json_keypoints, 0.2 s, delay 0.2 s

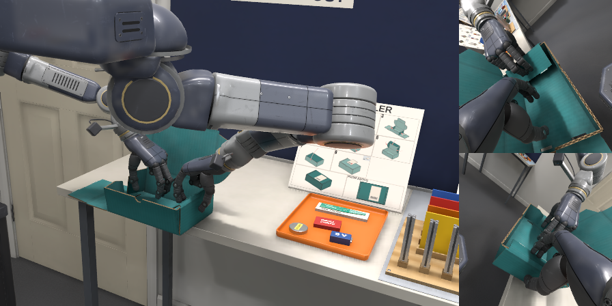R 416 -93 856, 1 18 -98, 5 98 18, 42, tips 15 19 124, 24 76 125, 6 76 126, -10 40 64, -22 40 58. L 434 44 848, 5 3 -100, -4 100 3, 55, tips 15 -12 124, 24 -82 125, 6 -82 125, -9 -40 66, -21 -39 59. Base. Camera -469 -616 1344, 85 41 -33, 45 -89 5
{"right": {"points": [415.0, -114.5, 973.9, 414.7, -123.5, 850.3, 417.7, -62.3, 861.5], "thumb": [14.9, 18.6, 123.9], "index": [23.8, 75.7, 125.3], "middle": [6.2, 76.1, 125.7], "ring": [-9.7, 40.5, 63.7], "little": [-21.9, 39.7, 57.9]}, "left": {"points": [427.7, 40.5, 968.1, 432.1, 81.6, 849.3, 435.2, 6.5, 847.3], "thumb": [15.0, -11.8, 124.4], "index": [24.0, -81.6, 125.4], "middle": [6.5, -82.4, 125.4], "ring": [-9.5, -40.0, 65.8], "little": [-21.1, -39.0, 59.5]}, "base": [0.0, 0.0, 0.000]}

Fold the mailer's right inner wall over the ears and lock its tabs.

{"right": {"points": [415.2, -114.9, 973.0, 414.9, -124.0, 849.5, 417.9, -63.2, 860.4], "thumb": [15.0, 18.3, 123.9], "index": [23.7, 75.5, 125.3], "middle": [6.2, 74.1, 124.7], "ring": [-9.7, 40.5, 65.7], "little": [-21.8, 39.7, 58.6]}, "left": {"points": [432.0, 54.7, 1005.4, 443.1, 88.7, 886.6, 443.7, 25.3, 885.4], "thumb": [15.1, -18.8, 124.4], "index": [23.5, -75.8, 125.2], "middle": [6.5, -76.7, 125.1], "ring": [-10.4, -40.6, 65.7], "little": [-20.9, -39.1, 59.5]}}
